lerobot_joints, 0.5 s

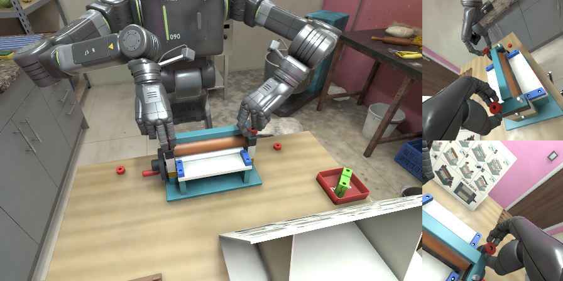R joints 76 38 -71 108 49 -86 61, 511 -123 1062, 0 0 -100, 100 6 0, 21, tips 16 32 124, 24 67 125, 6 68 125, -9 40 59, -21 39 53. L joints 76 35 -66 82 98 -74 -37, 518 101 1061, 0 0 -100, -17 99 0, 20, tips 16 -31 124, 25 -66 125, 5 -66 125, -10 -41 58, -22 -41 52. Torso joints 371. Base. Camera 966 -112 1429, -75 17 -64, 23 97 -1
{"right_j1.pos": 75.6, "right_j2.pos": 38.0, "right_j3.pos": -70.6, "right_j4.pos": 108.4, "right_j5.pos": 49.3, "right_j6.pos": -85.7, "right_j7.pos": 61.4, "right_grip.pos": 22, "right_thumb_x.pos": 15.5, "right_thumb_y.pos": 31.5, "right_thumb_z.pos": 123.7, "right_index_x.pos": 24.2, "right_index_y.pos": 66.8, "right_index_z.pos": 125.1, "right_middle_x.pos": 6.1, "right_middle_y.pos": 67.9, "right_middle_z.pos": 124.9, "right_ring_x.pos": -9.3, "right_ring_y.pos": 39.7, "right_ring_z.pos": 59.0, "right_little_x.pos": -21.4, "right_little_y.pos": 39.3, "right_little_z.pos": 53.5, "left_j1.pos": 75.6, "left_j2.pos": 34.5, "left_j3.pos": -65.7, "left_j4.pos": 82.2, "left_j5.pos": 97.6, "left_j6.pos": -73.8, "left_j7.pos": -37.2, "left_grip.pos": 21, "left_thumb_x.pos": 16.3, "left_thumb_y.pos": -30.6, "left_thumb_z.pos": 123.7, "left_index_x.pos": 24.5, "left_index_y.pos": -66.4, "left_index_z.pos": 125.2, "left_middle_x.pos": 5.4, "left_middle_y.pos": -65.8, "left_middle_z.pos": 125.0, "left_ring_x.pos": -9.5, "left_ring_y.pos": -40.9, "left_ring_z.pos": 57.6, "left_little_x.pos": -22.0, "left_little_y.pos": -40.6, "left_little_z.pos": 52.5, "t1.pos": 371.1, "forward.pos": 0.0, "left.pos": 0.0, "turn_left.pos": 0.0}

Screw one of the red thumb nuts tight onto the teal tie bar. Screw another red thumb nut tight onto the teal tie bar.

{"right_j1.pos": 76.0, "right_j2.pos": 43.0, "right_j3.pos": -68.8, "right_j4.pos": 95.7, "right_j5.pos": 84.7, "right_j6.pos": -65.4, "right_j7.pos": -6.7, "right_grip.pos": 23, "right_thumb_x.pos": 15.2, "right_thumb_y.pos": 31.7, "right_thumb_z.pos": 123.5, "right_index_x.pos": 23.8, "right_index_y.pos": 67.1, "right_index_z.pos": 125.0, "right_middle_x.pos": 6.1, "right_middle_y.pos": 67.9, "right_middle_z.pos": 124.8, "right_ring_x.pos": -9.5, "right_ring_y.pos": 39.9, "right_ring_z.pos": 58.4, "right_little_x.pos": -20.8, "right_little_y.pos": 39.8, "right_little_z.pos": 52.8, "left_j1.pos": 72.4, "left_j2.pos": 37.3, "left_j3.pos": -65.4, "left_j4.pos": 103.2, "left_j5.pos": 58.9, "left_j6.pos": -74.8, "left_j7.pos": 33.2, "left_grip.pos": 23, "left_thumb_x.pos": 15.6, "left_thumb_y.pos": -28.8, "left_thumb_z.pos": 123.7, "left_index_x.pos": 24.5, "left_index_y.pos": -67.2, "left_index_z.pos": 125.0, "left_middle_x.pos": 5.4, "left_middle_y.pos": -66.3, "left_middle_z.pos": 125.1, "left_ring_x.pos": -9.6, "left_ring_y.pos": -40.9, "left_ring_z.pos": 57.7, "left_little_x.pos": -21.2, "left_little_y.pos": -40.6, "left_little_z.pos": 52.2, "t1.pos": 370.1, "forward.pos": 0.0, "left.pos": 0.0, "turn_left.pos": 0.0}
